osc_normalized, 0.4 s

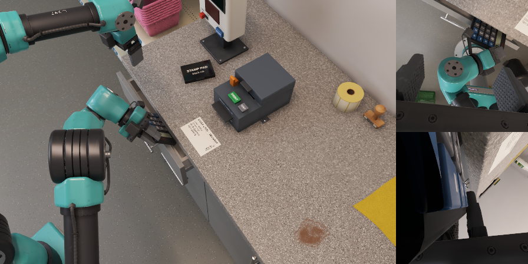R 545 137 23, 20 -82 -54, 76 -21 61, 14. L 622 286 251, 0 0 -100, 0 -100 0, 94. Camera 254 -388 1001, 35 38 -86, 67 -74 -6

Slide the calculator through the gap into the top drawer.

[0.120, -0.036, -0.160, 0.000, 0.000, 0.000, 0.99, 0.000, 0.000, 0.000, 0.000, 0.000, 0.000, -1.00]
